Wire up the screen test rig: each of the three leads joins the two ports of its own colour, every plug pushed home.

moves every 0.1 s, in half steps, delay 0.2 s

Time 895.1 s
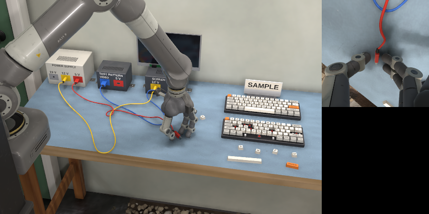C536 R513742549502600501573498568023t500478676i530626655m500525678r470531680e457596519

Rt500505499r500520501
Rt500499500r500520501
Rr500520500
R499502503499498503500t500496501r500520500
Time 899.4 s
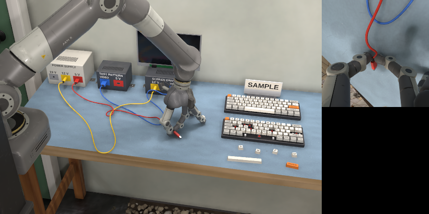C536 R511742554486598488573518566004t500480676i530626655m500507673r470625657e459605527

Rt500504499
Rt500505498
Rt500506498
hold
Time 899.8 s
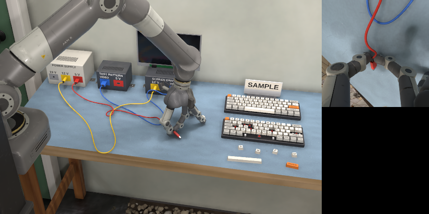C536 R511742554487598488573518566003t500480676i530626655m500507672r470625657e459605527

hold
Rt500501500m500483490
hold
Rt500502500
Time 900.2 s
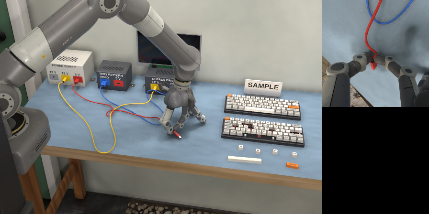C536 R511742554487598488573518566002t500481676i530626655m500507672r470625657e459605527

Rt500505499
Rt500509497
Rt500513496
hold
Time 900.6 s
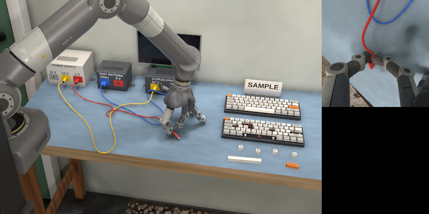C536 R511742554487598488573518566001t500477677i530626655m500502670r470625657e459605527

hold
Rt500503498
Rt500505497
Rt500508496
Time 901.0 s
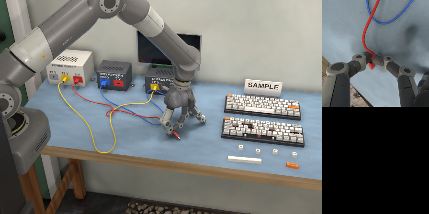C536 R511742554487598488573518566000t500479677i530626655m500503670r470625657e459605527

Rt500512496
Rt500517496
Rt500522495
Rt500521496
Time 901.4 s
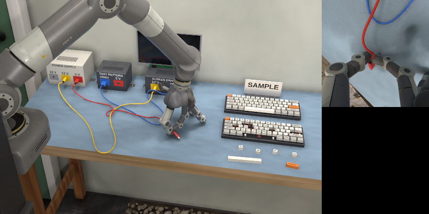C536 R511742554487598488573518566000t500479676i530626655m500502670r470625657e459605527

Rt500522494
Rt500525492
Rt500525489
hold
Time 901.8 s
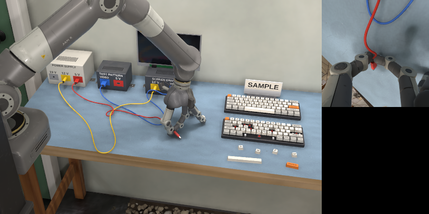C536 R511742554487598488573518566000t500484678i530626655m500507671r470625657e459605527

hold
hold
hold
R500488500
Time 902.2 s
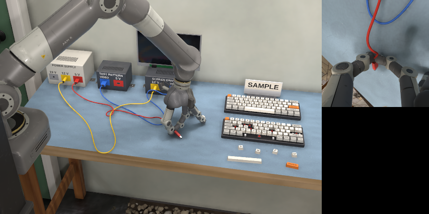C536 R511742554487598488573518566000t500487678i530626655m500509672r470625657e459605527

R500474500
R499460498504500495500
R496452500510498489500
R485448507512490485500
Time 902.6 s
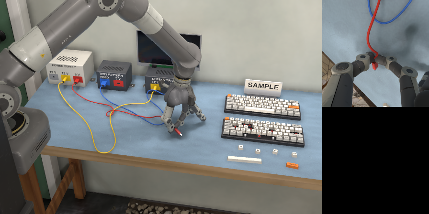C536 R511738554487599489573517566000t500487678i530626655m500509672r470625657e458603527

R476452515514482484500
R470470523515474486500
R466486526513470487500
R465492527513470490500
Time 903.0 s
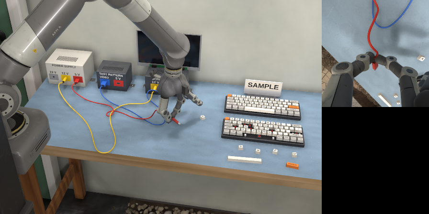C536 R508728557499600498567502574000t500487678i530626655m500509672r470625657e450590522

R463492528514470492500
R463492528514468492500
R465494527514468492500
R466494528516468492500
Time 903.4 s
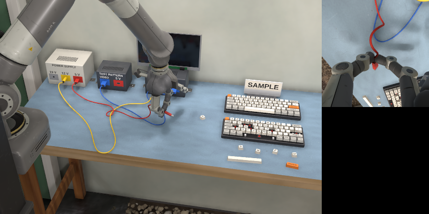C536 R500726563506599509547489587000t500487678i530626655m500509672r470625657e445583517

R465494527517468494500
R466494526516468495500
R466496526517468497500
R466498528518470498500
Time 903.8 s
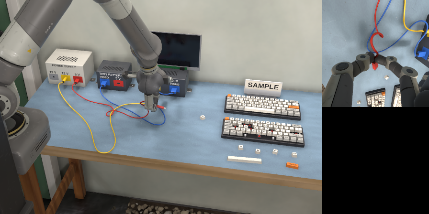C536 R492724570508597523523476594000t500487678i530626655m500509672r470625657e445580510

R466500526518470498500
R467500527516468499500
R467500527517468501500
R467502527518468503500
